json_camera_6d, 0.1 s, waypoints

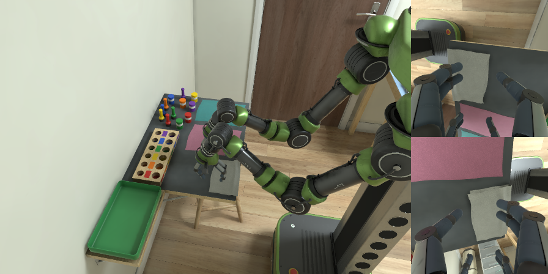R 55 63 1335, 19 74 65, 96 -1 -27, 60, tips 0 -39 145, 12 38 147, -12 38 147. L 28 160 1234, 19 73 65, -96 1 27, 60, tips 0 39 146, 12 -38 147, -12 -38 147. Base. Camera 1045, 0 -72 -69
{"right": {"position": [0.055, 0.063, 1.335], "rotation": [0.190, -0.678, 0.710, 0.963, -0.012, -0.270], "gripper": 0.060, "thumb": [0.000, -0.039, 0.145], "index": [0.012, 0.038, 0.147], "middle": [-0.012, 0.038, 0.147]}, "left": {"position": [0.028, 0.160, 1.234], "rotation": [-0.193, 0.679, -0.709, -0.962, 0.012, 0.273], "gripper": 0.060, "thumb": [0.000, 0.039, 0.146], "index": [0.012, -0.038, 0.147], "middle": [-0.012, -0.038, 0.147]}, "base": [0.000, 0.000, 0.000]}

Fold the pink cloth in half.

{"right": {"position": [0.077, 0.061, 1.328], "rotation": [0.191, -0.673, 0.715, 0.980, 0.168, -0.103], "gripper": 0.061, "thumb": [0.000, -0.039, 0.145], "index": [0.012, 0.039, 0.147], "middle": [-0.012, 0.038, 0.147]}, "left": {"position": [0.049, 0.158, 1.227], "rotation": [-0.193, 0.675, -0.713, -0.980, -0.168, 0.107], "gripper": 0.060, "thumb": [0.000, 0.040, 0.146], "index": [0.012, -0.038, 0.147], "middle": [-0.012, -0.038, 0.147]}, "base": [0.000, 0.000, 0.000]}
